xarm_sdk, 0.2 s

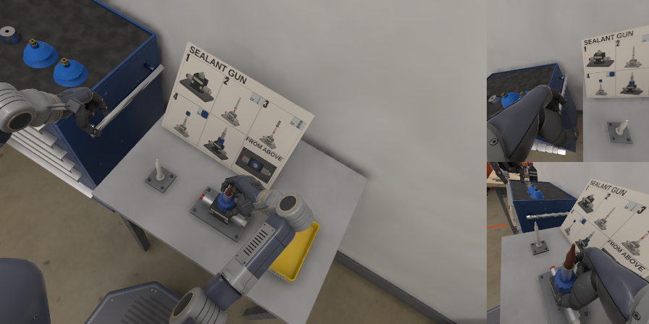R 479 -36 119, -33 33 -88, 72 70 -1, 36, tips 15 11 124, 16 82 125, 7 43 73, -10 40 64, -21 39 58. L 437 325 236, 15 -31 -94, -91 -42 0, 28, tips 15 -17 124, 16 -77 125, 6 -43 74, -10 -40 66, -21 -39 59. Base. Camera 174 -118 959, 45 11 -88, 50 -85 15
right.set_servo_cartesian([479.3, -35.7, 118.9, -179.5, -27.9, 133.8])
right.set_gripper_position(321)
right.move_thumb(15.1, 11.4, 124.3)
right.move_index(15.5, 81.9, 125.3)
right.move_middle(6.5, 43.4, 73.0)
right.move_ring(-10.1, 40.4, 63.9)
right.move_little(-21.4, 39.3, 57.7)
left.set_servo_cartesian([436.6, 324.5, 236.3, -179.9, -20.1, -65.1])
left.set_gripper_position(244)
left.move_thumb(15.2, -17.5, 123.9)
left.move_index(15.5, -76.6, 124.8)
left.move_middle(6.2, -43.4, 74.3)
left.move_ring(-10.0, -40.2, 66.3)
left.move_little(-21.2, -38.7, 59.2)
base.move(0.0, 0.0, 0.0)

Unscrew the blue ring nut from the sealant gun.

right.set_servo_cartesian([477.9, -36.6, 118.5, -180.0, -27.8, 109.5])
right.set_gripper_position(324)
right.move_thumb(15.2, 11.5, 124.3)
right.move_index(15.7, 81.6, 125.3)
right.move_middle(6.6, 43.3, 73.3)
right.move_ring(-10.1, 40.2, 65.3)
right.move_little(-21.4, 39.3, 59.7)
left.set_servo_cartesian([435.2, 324.5, 237.0, -179.8, -20.1, -65.1])
left.set_gripper_position(247)
left.move_thumb(15.3, -17.1, 123.9)
left.move_index(15.5, -76.8, 124.9)
left.move_middle(6.1, -43.8, 73.5)
left.move_ring(-10.0, -40.2, 66.5)
left.move_little(-20.9, -38.7, 59.1)
base.move(0.0, 0.1, 0.0)
